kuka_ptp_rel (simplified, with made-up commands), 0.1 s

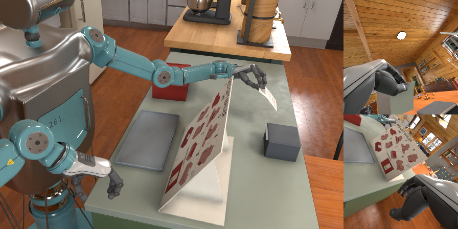R joints 70 68 -50 142 74 -75 31, 389 -189 174, 0 0 -100, 77 64 0, 46, tips 15 16 124, 21 77 125, 4 77 125. L joints 55 35 33 37 99 -72 -74, 647 510 183, 73 -55 -40, -50 -4 -87, 0, tips 16 -43 124, 20 -53 125, 4 -53 125. Torso joints 261. Base. Camera 725 -587 739, -31 77 -56, 92 39 4

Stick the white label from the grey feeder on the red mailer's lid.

R: GRIP(45.5)
L: PTP_REL {A1 -2.38, A2 0.62, A3 1.53, A4 3.10, A5 0.80, A6 -0.46, A7 2.06}
L: GRIP(0.2)
